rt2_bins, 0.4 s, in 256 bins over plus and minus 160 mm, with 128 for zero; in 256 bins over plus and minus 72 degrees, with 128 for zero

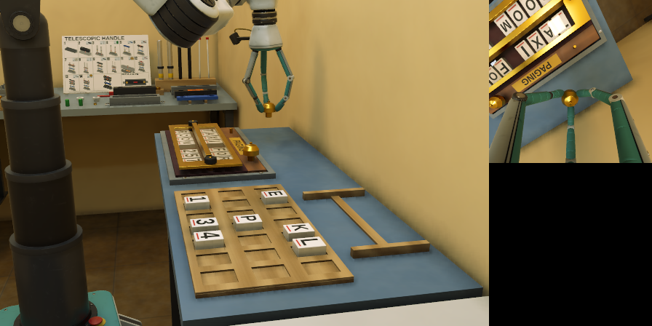R 557 -24 99, 6 1 -100, 96 28 6, 30, tips 0 -22 198, 17 10 199, -19 12 199. Base. Camera 25 -1263 360, 34 90 -29, 94 -35 0

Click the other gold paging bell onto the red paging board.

0 89 176 121 128 129 170 234 128 128 128 128 128 128 128 128 128 128 128 128
